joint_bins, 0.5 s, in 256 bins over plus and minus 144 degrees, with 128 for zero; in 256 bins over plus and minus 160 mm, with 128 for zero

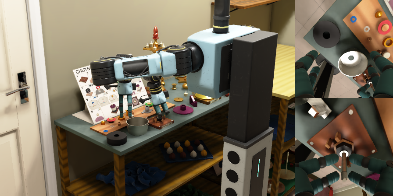R joints 69 11 -99 88 -104 90 -64, 369 -15 35, -14 -20 -97, 81 -58 0, 16, tips 19 -16 109, 19 16 109, -19 16 109, -19 -16 109. L joints 83 58 -96 120 -100 81 21, 403 200 129, 0 0 -100, 74 -68 0, 101, tips 18 59 131, 19 -59 131, -19 -59 131, -19 59 131. Torso joints 737. Base. Camera -919 1446 887, 64 -67 -36, -73 -69 -1

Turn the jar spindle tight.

135 128 120 135 120 120 82 36 128 128 128 128 128 128 128 128 128 128 128 128 128 128 128 128 128 128 128 232 128 128 128 128 128 128 128 128 128 128 128 128 128 128 128 128
